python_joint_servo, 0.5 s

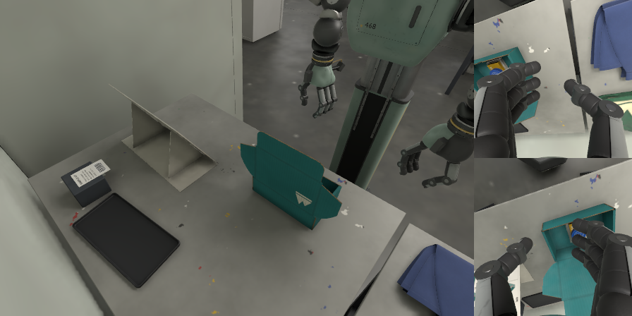R joints 116 24 -109 128 -69 11 116, 396 -72 1069, 4 3 -100, 23 97 3, 54, tips 0 -38 145, 23 34 147, 0 34 147, -23 34 147. L joints 117 60 -116 120 -74 10 38, 475 283 1065, 8 -11 -99, 36 93 -8, 32, tips 0 24 144, 23 -25 146, 0 -25 146, -23 -25 146. Torso joints 815. Base. Camera 1100 263 1583, -50 -49 -71, -68 73 -3
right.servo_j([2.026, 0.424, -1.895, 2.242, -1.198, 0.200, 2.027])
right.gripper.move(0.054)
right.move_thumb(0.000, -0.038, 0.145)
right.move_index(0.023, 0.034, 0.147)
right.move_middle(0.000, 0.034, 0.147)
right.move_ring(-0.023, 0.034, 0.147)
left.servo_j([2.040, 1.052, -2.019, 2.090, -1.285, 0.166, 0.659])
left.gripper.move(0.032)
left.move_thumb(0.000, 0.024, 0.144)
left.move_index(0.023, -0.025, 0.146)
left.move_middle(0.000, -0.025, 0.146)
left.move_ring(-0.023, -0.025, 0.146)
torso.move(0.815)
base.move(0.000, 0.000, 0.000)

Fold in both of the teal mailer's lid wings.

right.servo_j([2.080, 0.582, -2.016, 2.105, -1.149, 0.225, 1.122])
right.gripper.move(0.033)
right.move_thumb(0.000, -0.026, 0.144)
right.move_index(0.023, 0.025, 0.146)
right.move_middle(0.000, 0.025, 0.146)
right.move_ring(-0.023, 0.025, 0.146)
left.servo_j([2.023, 0.908, -2.022, 1.909, -1.230, 0.260, 0.183])
left.move_thumb(0.000, 0.026, 0.145)
left.move_index(0.023, -0.024, 0.147)
left.move_middle(0.000, -0.024, 0.147)
left.move_ring(-0.023, -0.024, 0.147)
